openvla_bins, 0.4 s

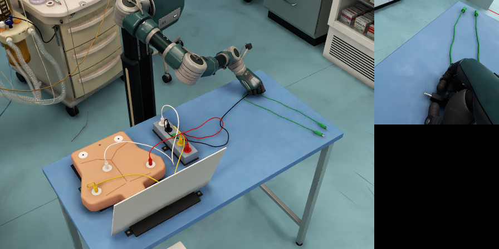R 311 -156 2101, 23 48 85, 70 52 -49, 11, tips 17 28 106, 17 65 108, 6 43 74, -10 40 66, -22 39 59. Base. Camera 1340, -1 -72 -69

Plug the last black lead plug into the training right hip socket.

120 134 122 128 128 128 31 128 128 128 128 128 128 128 128 128 128 128 128 128 128 128 128 128 128
